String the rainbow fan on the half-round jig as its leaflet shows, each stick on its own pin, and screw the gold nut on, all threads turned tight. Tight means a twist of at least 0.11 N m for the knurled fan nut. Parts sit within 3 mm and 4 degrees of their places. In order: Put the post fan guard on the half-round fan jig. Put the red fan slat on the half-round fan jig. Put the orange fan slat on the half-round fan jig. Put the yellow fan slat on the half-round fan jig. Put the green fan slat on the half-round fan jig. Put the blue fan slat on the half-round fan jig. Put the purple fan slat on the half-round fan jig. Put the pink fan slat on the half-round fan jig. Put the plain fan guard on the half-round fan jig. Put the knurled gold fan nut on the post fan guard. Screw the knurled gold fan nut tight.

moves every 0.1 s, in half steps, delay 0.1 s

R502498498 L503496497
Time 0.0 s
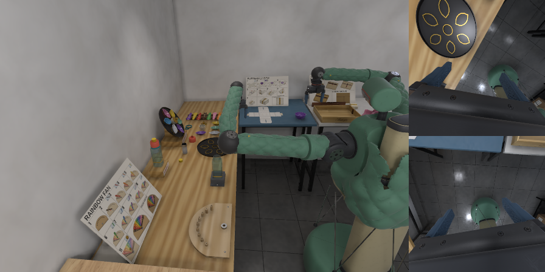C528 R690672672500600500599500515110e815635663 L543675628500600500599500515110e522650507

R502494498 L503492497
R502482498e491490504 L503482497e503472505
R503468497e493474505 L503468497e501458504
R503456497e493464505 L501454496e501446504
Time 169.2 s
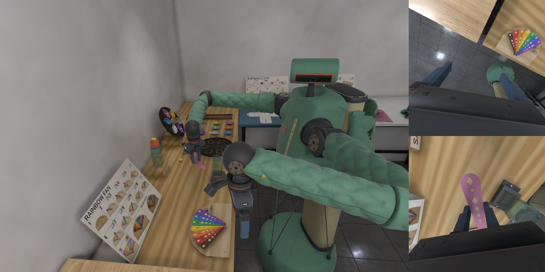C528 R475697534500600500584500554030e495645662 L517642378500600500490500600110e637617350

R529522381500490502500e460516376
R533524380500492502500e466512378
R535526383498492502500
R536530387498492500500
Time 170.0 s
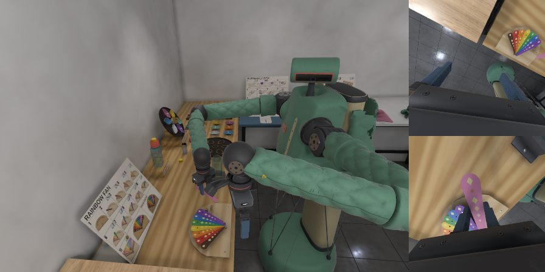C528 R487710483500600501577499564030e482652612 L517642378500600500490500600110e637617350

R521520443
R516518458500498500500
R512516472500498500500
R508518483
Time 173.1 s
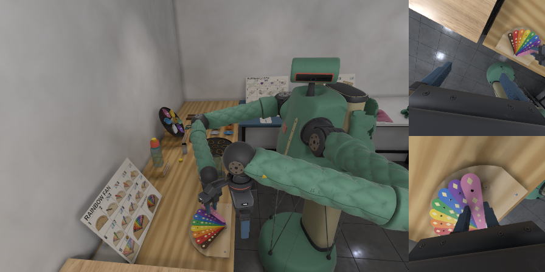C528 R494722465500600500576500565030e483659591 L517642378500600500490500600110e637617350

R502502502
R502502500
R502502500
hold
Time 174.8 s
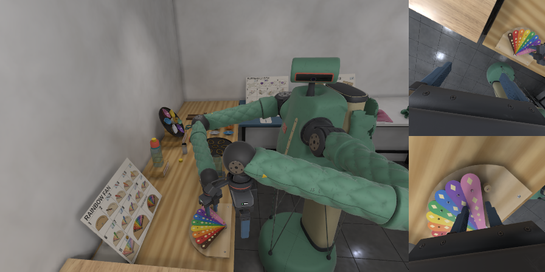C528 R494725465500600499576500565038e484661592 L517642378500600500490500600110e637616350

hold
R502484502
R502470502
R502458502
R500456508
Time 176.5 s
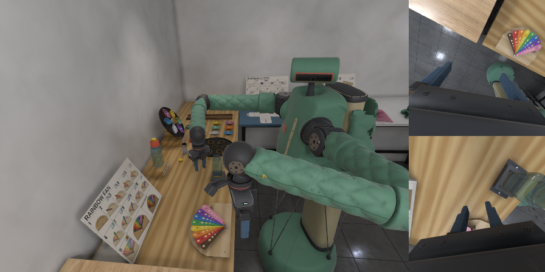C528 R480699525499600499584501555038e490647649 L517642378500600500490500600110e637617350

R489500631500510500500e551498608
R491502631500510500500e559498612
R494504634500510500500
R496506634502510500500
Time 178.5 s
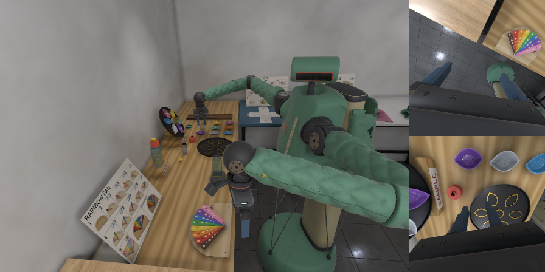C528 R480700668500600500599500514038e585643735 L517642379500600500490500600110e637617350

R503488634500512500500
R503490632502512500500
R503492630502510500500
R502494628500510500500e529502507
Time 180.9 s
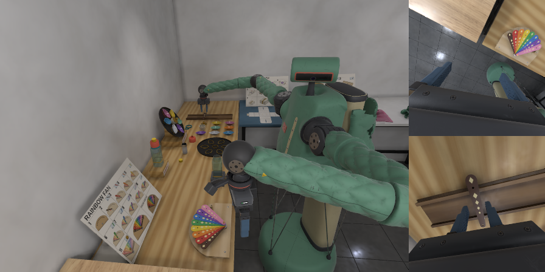C528 R483721782500600500599500486038e600643738 L517642379500600500490500600110e637617350

hold
R502496498
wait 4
R501496496
R501496494
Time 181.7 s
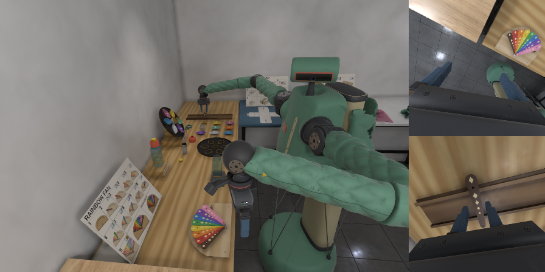C528 R483722781500600500599500486038e599643738 L517642379500600500490500600110e637617350

hold
hold
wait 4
R502502498
R502510498
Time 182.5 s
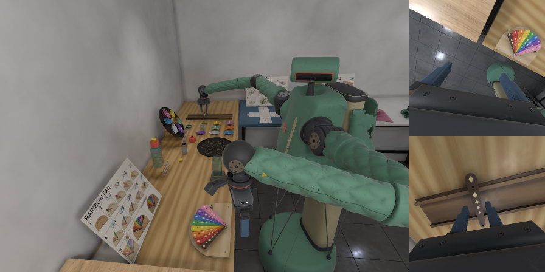C528 R483722781500600500599500486038e599643738 L517642379500600500490500600110e637617350

R502516498
R502520498
R502520498
R502518498
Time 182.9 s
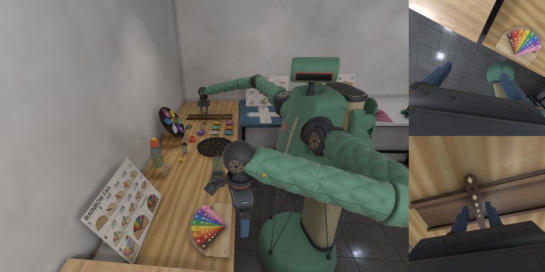C528 R483727781500600500599500486038e599643738 L517642379500600500490500600110e637617350

R502514498
R502510498
R502506498
R502502498
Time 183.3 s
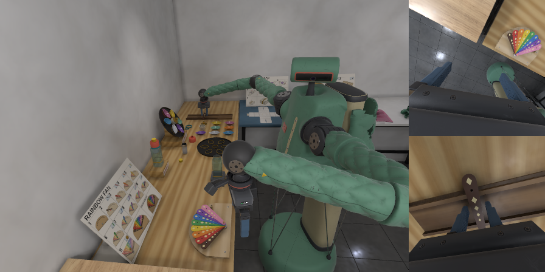C528 R483731781500600500599500486038e598644738 L517642379500600500490500600110e637617350

hold
hold
R500494498500500500496
hold
hold
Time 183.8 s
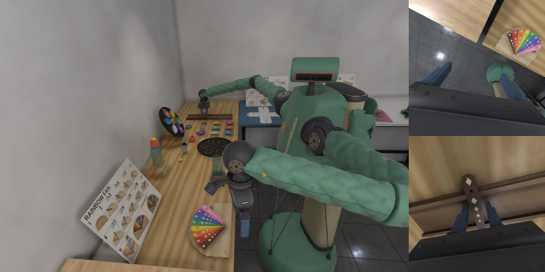C528 R483731781500600500599500486038e597644738 L517642379500600500490500600110e637617350

R502496500500500500496
hold
R502496498500500500496
hold
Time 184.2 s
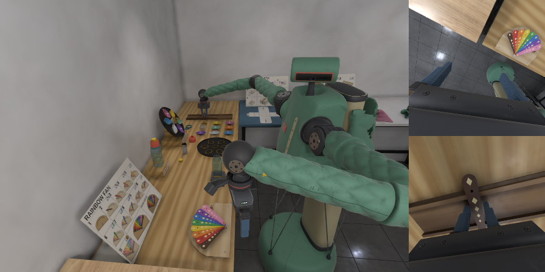C528 R483731781500600500599500486030e597644738 L517642379500600500490500600110e637617350

R502494498500500500496
hold
R502496498500500502496
hold
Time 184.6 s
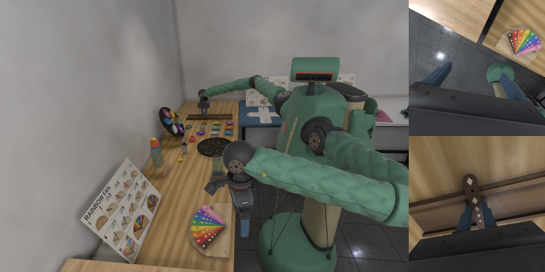C528 R483731781500600500599500486024e597644738 L517642379500600500490500600110e637617350

hold
hold
R502490498
R502484498
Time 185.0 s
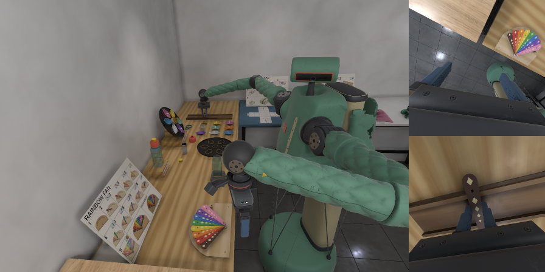C528 R483731781499600500599501487024e598644738 L517642379500600500490500600110e637617350

R502476498
R500470498
R502468498
R502468498
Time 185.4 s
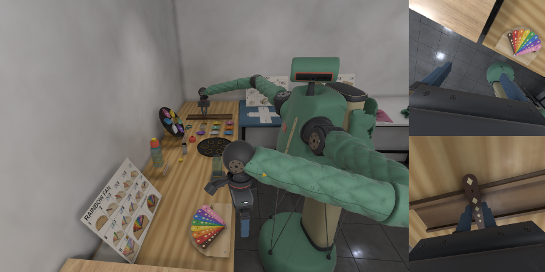C528 R483726781499600500599501486024e599643738 L517642379500600500490500600110e637617350

R502474498
R501482496
hold
hold
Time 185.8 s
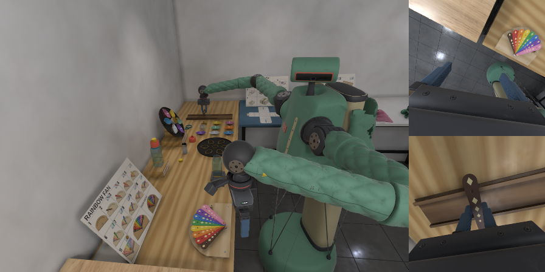C528 R483722781499600500599501487024e600643738 L517642379500600500490500600110e637617350

hold
R502482492
R502468482
R503460462
R502456437500498500500
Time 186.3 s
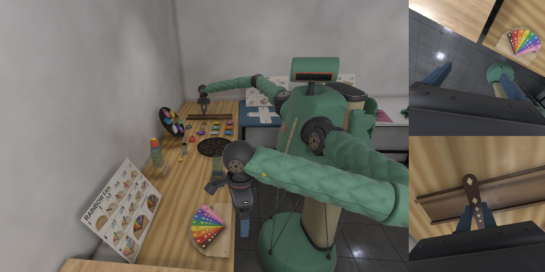C528 R483720779499600500599501487024e601642738 L517642379500600500490500600110e637617350

R502452410500496500500
R502450390500496500500e518502502 Le495484503
R504456382500496500500
R502458373498494500500
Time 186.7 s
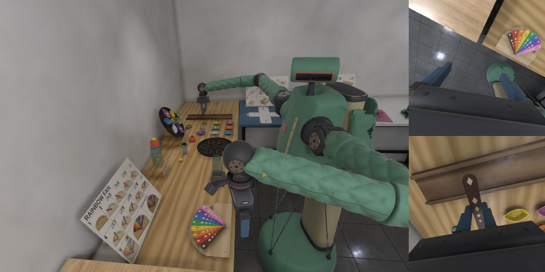C528 R483711762499600501599501489024e607641739 L517642379500600500490500600110e637617350

R502466373498494498500
R502474373498494498500
R502482373498494500500
R502486371498494500500
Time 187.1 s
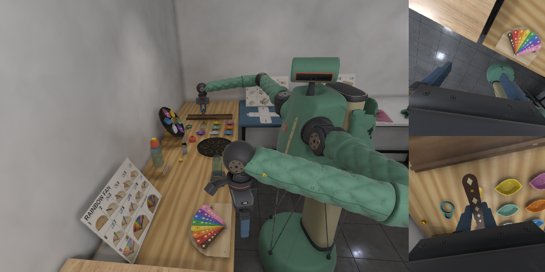C528 R482704735500600501600500493024e608641739 L517642379500600500490500600110e637617350

R502494373498492500500
R502498373498492500500
R502502373498494500500
R502504373500492500500
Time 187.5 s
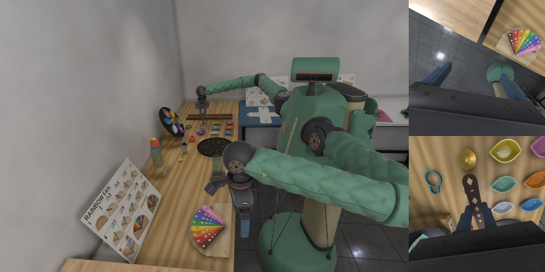C528 R482702707500600500600500498024e604641739 L517642379500600500490500600110e637617350

R500508371500492500500
R500508375498492500500
R500506373498492500500e429508488
R502504375500492500500e424504483 Le495486503
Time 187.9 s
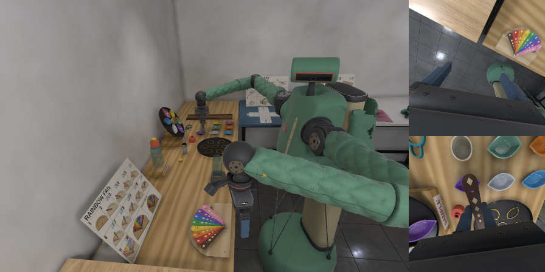C528 R481704679500600500600500504024e593643737 L517642379500600500490500600110e637617350

R500504373500492502500
R498502364498490502500
R497498366500490500500
R498500374500492500500
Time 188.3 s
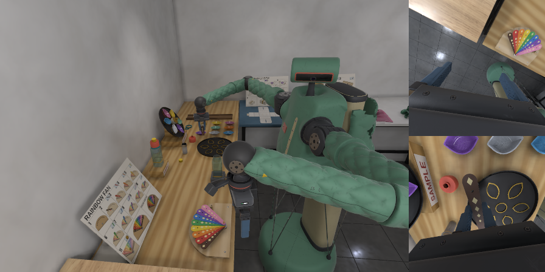C528 R481705651499600500599501511024e577644733 L517642379500600500490500600110e637617350

R497498376500492500500
R499496377498492500500e396506450
R498494374498492500500e390500440
R497492376498492500500
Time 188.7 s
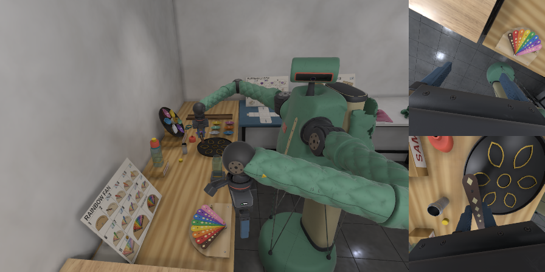C528 R479706624500600501599500517024e556646724 L517642378500600500490500600110e637617350

R497492376500490500500
R497490376500490502500
R498490374498492500500
R499488379498492500500e403500410
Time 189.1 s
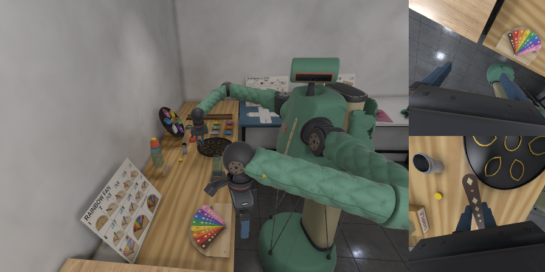C528 R478704596500600501597500524024e533647709 L517642378500600500490500600110e637617350

R499488377500492502500
R501488379500492502500
R503488378498492500500
R503488378498492500500e423502388
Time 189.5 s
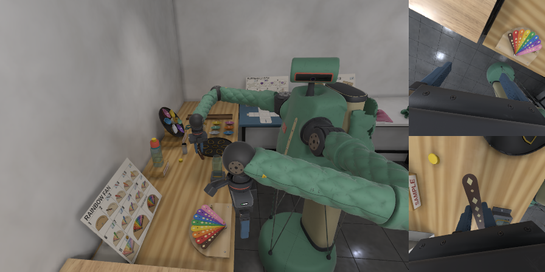C528 R477702568500600501596500529024e513647689 L517642378500600500490500600110e637618350

R507490377500492500500e428500385
R511490377500492502500e434498383
R518494377500494502500e441506380
R521494380498494500500e449504380
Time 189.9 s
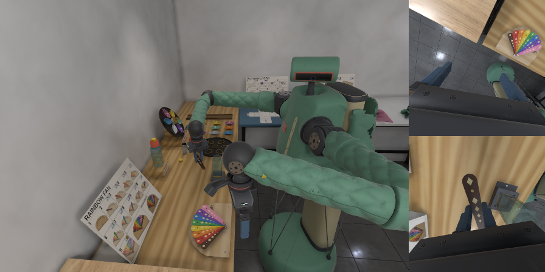C528 R478701541500600501594500535024e497647665 L517642378500600500490500600110e637618350

R525500379498492500500
R531506382
R535510381500494502500
R538514386500494502500
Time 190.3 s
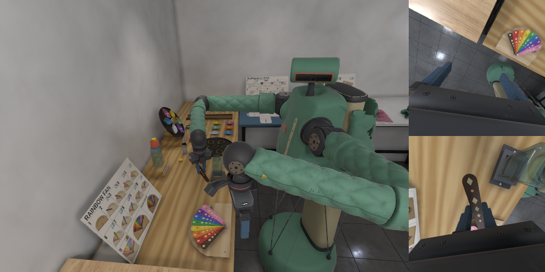C528 R483701514500600501592500539024e487647640 L517642378500600500490500600110e637617350

R542518388498494500500
R540522394498494500500
R537526408
R534526422498498502500
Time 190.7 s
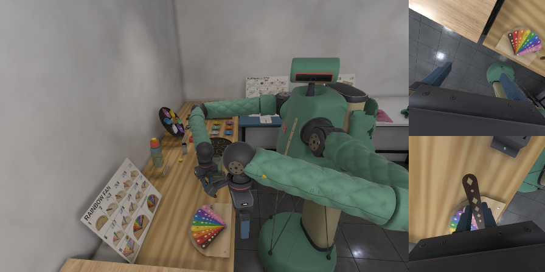C528 R491706488500600501590500543024e482651614 L517642378500600500490500600110e637617350

R528528441
R520532457500498500500
R514534476500498500500
R507530489
